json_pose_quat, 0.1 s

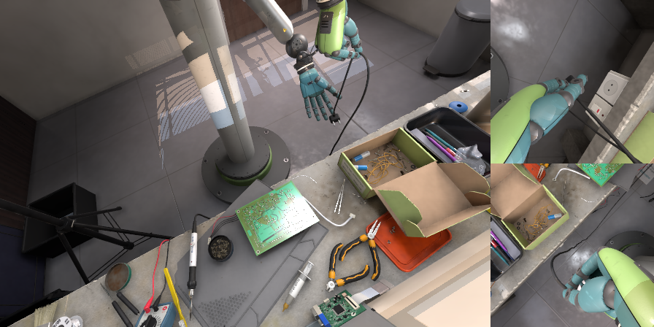R 429 161 790, 33 65 -68, 7 -74 -67, 0, tips 16 42 124, 17 51 126, 7 45 63, -10 43 56, -22 42 51. L 371 168 574, 83 -53 -16, -3 -34 94, 27, tips 69 -88 86, 33 -122 115, 5 -138 116, -21 -130 111, -46 -109 96. Camera 651 -344 1150, -48 25 -84, 68 71 -18
{"right": {"position": [0.429, 0.161, 0.790], "rotation": [0.361, -0.916, 0.031, -0.171], "gripper": 0.000, "thumb": [0.016, 0.042, 0.124], "index": [0.017, 0.051, 0.126], "middle": [0.007, 0.045, 0.063], "ring": [-0.010, 0.043, 0.056], "little": [-0.022, 0.042, 0.051]}, "left": {"position": [0.371, 0.168, 0.574], "rotation": [0.514, 0.716, 0.259, 0.394], "gripper": 0.027, "thumb": [0.069, -0.088, 0.086], "index": [0.033, -0.122, 0.115], "middle": [0.005, -0.138, 0.116], "ring": [-0.021, -0.130, 0.111], "little": [-0.046, -0.109, 0.096]}}

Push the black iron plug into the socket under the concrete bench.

{"right": {"position": [0.429, 0.161, 0.792], "thumb": [0.019, 0.073, 0.109], "index": [0.023, 0.020, 0.108], "ring": [-0.011, 0.042, 0.056]}, "left": {"position": [0.369, 0.169, 0.572], "rotation": [0.510, 0.719, 0.266, 0.390], "gripper": 0.032, "index": [0.032, -0.134, 0.107], "middle": [0.005, -0.138, 0.117], "little": [-0.046, -0.110, 0.096]}}
